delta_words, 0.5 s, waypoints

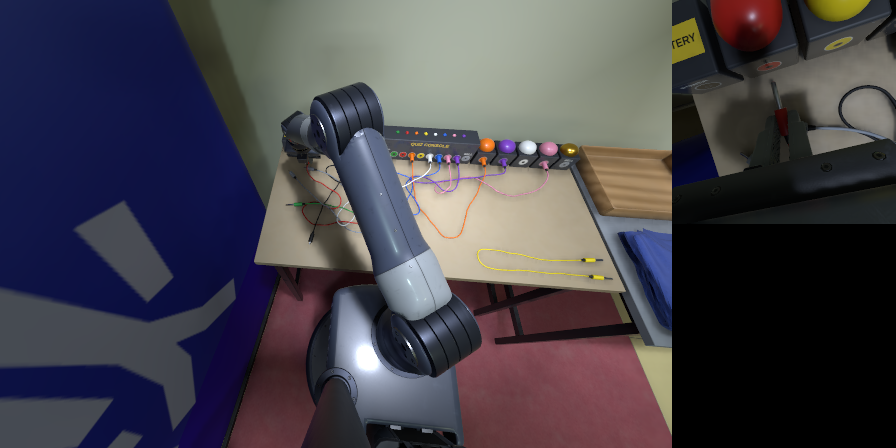R -102 689 631, 2 94 34, 100 1 -8, 12. Base. Head 5 62. Camera 728, 0 88 47, 100 0 0

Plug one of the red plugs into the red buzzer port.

R right 3 down 3 away 24 tipaway 0 close 12
